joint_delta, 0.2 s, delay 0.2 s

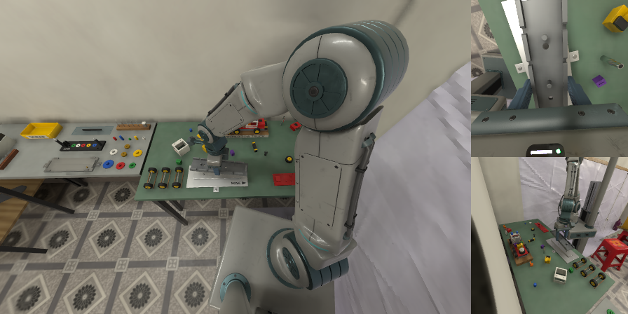R joints -35 21 23 124 -13 37 -34, 294 342 91, 1 0 -100, 98 18 1, 57. Torso joints 457. Base. Camera -9 187 675, 52 14 -84, 28 -96 1

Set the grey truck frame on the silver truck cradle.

R477554496505448448489490 B500500500
